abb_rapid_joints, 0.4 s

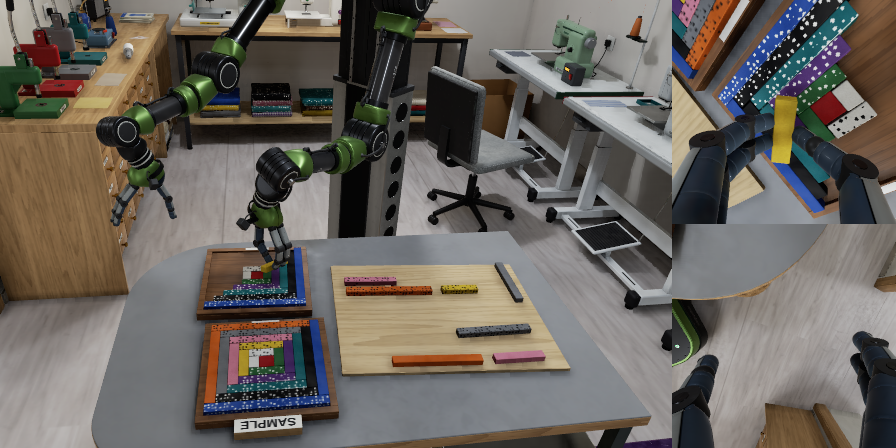R joints -9 45 40 14 -110 22, 685 -99 97, 20 2 -98, 96 -22 19, 126, tips 0 -75 146, 12 74 147, -12 74 147. L joints 5 13 89 23 -99 87, 567 263 80, 8 30 -95, 0 -95 -30, 15, tips 0 16 145, 12 -17 146, -12 -17 147. Torso joints 732. Base. Camera 1271 1047 828, -65 -55 -52, -67 75 4
T_ROB_R: MoveAbsJ [-9.2,45.5,39.5,14.2,-110.2,22.4], vmax, fine, tool0;
T_ROB_R: g_MoveTo 126.1;
T_ROB_R: Set_thumb [0.0,-74.9,145.6];
T_ROB_R: Set_index [11.5,73.6,146.7];
T_ROB_R: Set_middle [-11.5,73.6,146.7];
T_ROB_L: MoveAbsJ [5.1,13.5,88.9,22.9,-99.3,87.1], vmax, fine, tool0;
T_ROB_L: g_MoveTo 15.1;
T_ROB_L: Set_thumb [0.0,15.6,145.4];
T_ROB_L: Set_index [11.5,-16.7,146.5];
T_ROB_L: Set_middle [-11.5,-16.5,146.9];
Set_torso [732.5];
Set_base [0.0,0.0,0.0];

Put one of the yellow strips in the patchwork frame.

T_ROB_R: MoveAbsJ [-9.2,45.3,39.8,14.2,-110.4,22.4], vmax, fine, tool0;
T_ROB_L: MoveAbsJ [-3.1,24.5,71.2,15.0,-82.0,131.5], vmax, fine, tool0;
T_ROB_L: g_MoveTo 0.6;
T_ROB_L: Set_thumb [0.0,8.1,142.8];
T_ROB_L: Set_index [11.5,-10.6,144.6];
T_ROB_L: Set_middle [-11.5,-9.1,144.7];
Set_base [-0.1,-0.1,0.0];
